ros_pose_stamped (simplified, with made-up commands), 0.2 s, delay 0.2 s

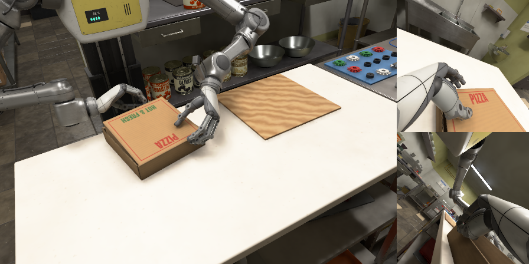R 313 -6 61, 18 76 -62, -12 64 76, 0, tips 18 46 133, 25 57 136, 6 54 134, -11 59 131. L 544 48 73, -1 -87 -50, -98 -10 18, 61, tips 12 -12 134, 25 -90 135, 6 -90 136, -11 -90 131. Base. Camera 1192 -209 579, -73 34 -60, 47 88 -8
right_pose: {position: {x: 0.3134, y: -0.0060, z: 0.0610}, orientation: {x: -0.015, y: 0.900, z: 0.423, w: 0.107}}
right_gripper: {position: 0.0000}
right_thumb: {thumb_x: 0.0180, thumb_y: 0.0464, thumb_z: 0.1330}
right_index: {index_x: 0.0253, index_y: 0.0572, index_z: 0.1356}
right_middle: {middle_x: 0.0060, middle_y: 0.0542, middle_z: 0.1344}
right_ring: {ring_x: -0.0109, ring_y: 0.0587, ring_z: 0.1309}
left_pose: {position: {x: 0.5445, y: 0.0482, z: 0.0730}, orientation: {x: 0.672, y: -0.548, z: 0.312, w: 0.390}}
left_gripper: {position: 0.0611}
left_thumb: {thumb_x: 0.0123, thumb_y: -0.0123, thumb_z: 0.1341}
left_index: {index_x: 0.0251, index_y: -0.0895, index_z: 0.1352}
left_middle: {middle_x: 0.0062, middle_y: -0.0897, middle_z: 0.1356}
left_ring: {ring_x: -0.0112, ring_y: -0.0898, ring_z: 0.1312}
base: {forward: 0.0000, left: 0.0000, turn_left: 0.000}

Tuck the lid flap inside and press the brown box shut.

right_pose: {position: {x: 0.3107, y: -0.0091, z: 0.0804}, orientation: {x: 0.008, y: 0.908, z: 0.415, w: 0.054}}
right_thumb: {thumb_x: 0.0187, thumb_y: 0.0482, thumb_z: 0.1330}
right_index: {index_x: 0.0246, index_y: 0.0551, index_z: 0.1344}
right_middle: {middle_x: 0.0060, middle_y: 0.0540, middle_z: 0.1343}
right_ring: {ring_x: -0.0109, ring_y: 0.0591, ring_z: 0.1311}
left_pose: {position: {x: 0.5426, y: 0.0475, z: 0.0704}, orientation: {x: 0.663, y: -0.559, z: 0.329, w: 0.373}}
left_gripper: {position: 0.0628}
left_thumb: {thumb_x: 0.0116, thumb_y: -0.0113, thumb_z: 0.1342}
left_index: {index_x: 0.0251, index_y: -0.0897, index_z: 0.1353}
left_middle: {middle_x: 0.0063, middle_y: -0.0895, middle_z: 0.1356}
left_ring: {ring_x: -0.0113, ring_y: -0.0896, ring_z: 0.1312}
